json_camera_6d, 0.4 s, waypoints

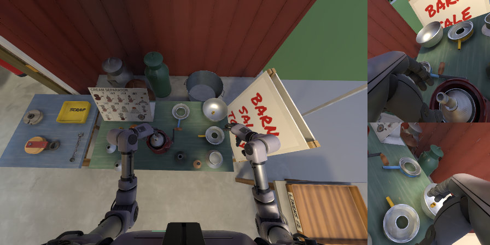R 280 83 721, 0 36 93, -50 -81 31, 96, tips 15 -12 123, 26 105 124, 5 106 125, -16 106 122, -40 102 103. L -201 85 750, 0 35 94, -79 57 -22, 44, tips 14 -17 125, 23 -76 126, 5 -76 125, -11 -40 66, -27 -38 59. Base. Head 0 69. Camera 987, 0 -36 -93
{"right": {"position": [0.280, 0.083, 0.721], "rotation": [-0.866, 0.466, -0.182, -0.500, -0.807, 0.315], "gripper": 0.096, "thumb": [0.015, -0.012, 0.123], "index": [0.026, 0.105, 0.124], "middle": [0.005, 0.106, 0.125], "ring": [-0.016, 0.106, 0.122], "little": [-0.040, 0.102, 0.103]}, "left": {"position": [-0.201, 0.085, 0.750], "rotation": [0.615, 0.738, -0.277, -0.788, 0.575, -0.219], "gripper": 0.044, "thumb": [0.014, -0.017, 0.125], "index": [0.023, -0.076, 0.126], "middle": [0.005, -0.076, 0.125], "ring": [-0.011, -0.040, 0.066], "little": [-0.027, -0.038, 0.059]}, "base": [0.000, 0.000, 0.000], "head": [0.000, 1.200]}

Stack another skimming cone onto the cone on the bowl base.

{"right": {"position": [0.280, 0.083, 0.721], "rotation": [-0.866, 0.466, -0.181, -0.500, -0.807, 0.315], "gripper": 0.096, "thumb": [0.015, -0.012, 0.123], "index": [0.026, 0.105, 0.124], "middle": [0.005, 0.106, 0.125], "ring": [-0.016, 0.106, 0.122], "little": [-0.040, 0.102, 0.103]}, "left": {"position": [-0.333, 0.176, 0.785], "rotation": [0.213, 0.912, -0.350, -0.977, 0.199, -0.075], "gripper": 0.044, "thumb": [0.015, -0.017, 0.125], "index": [0.023, -0.077, 0.126], "middle": [0.005, -0.076, 0.125], "ring": [-0.012, -0.040, 0.065], "little": [-0.027, -0.038, 0.059]}, "base": [0.000, 0.000, 0.000], "head": [-0.002, 1.200]}
